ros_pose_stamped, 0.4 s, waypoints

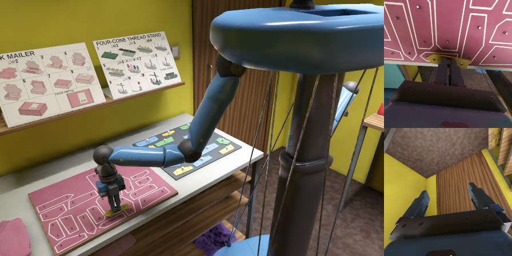R 341 -490 173, 57 0 -82, 0 100 0, 94. L 76 681 67, -13 -4 -99, 25 -97 0, 11. Base. Camera -814 637 846, 85 -26 -46, -30 -95 -2
right_pose: {position: {x: 0.3406, y: -0.4899, z: 0.1728}, orientation: {x: -0.001, y: 0.955, z: -0.001, w: 0.297}}
right_gripper: {position: 0.0940}
left_pose: {position: {x: 0.0757, y: 0.6811, z: 0.0674}, orientation: {x: 0.990, y: 0.126, z: -0.067, w: 0.011}}
left_gripper: {position: 0.0107}
base: {forward: 0.0000, left: 0.0000, turn_left: 0.000}

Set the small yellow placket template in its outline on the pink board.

right_pose: {position: {x: 0.3408, y: -0.4899, z: 0.1729}, orientation: {x: -0.001, y: 0.955, z: -0.001, w: 0.297}}
left_pose: {position: {x: 0.0578, y: 0.7018, z: 0.0611}, orientation: {x: 0.980, y: 0.186, z: -0.068, w: 0.013}}
left_gripper: {position: 0.0000}
base: {forward: -0.0005, left: 0.0002, turn_left: 0.000}
